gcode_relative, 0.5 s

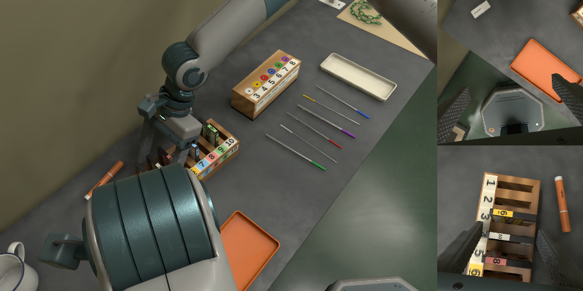R 685 -391 87, 31 27 -91, 65 -76 -1, 84. L 616 -69 282, 0 0 -100, 0 -100 0, 128. Camera 584 18 754, -5 -57 -82, -100 7 1

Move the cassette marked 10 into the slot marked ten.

T1 G91 G1 X0.5 Y-0.2 Z-0.4 A-0.3 B0.4 C0.0 S52.2
T2 G91 G1 X0.0 Y0.1 Z0.0
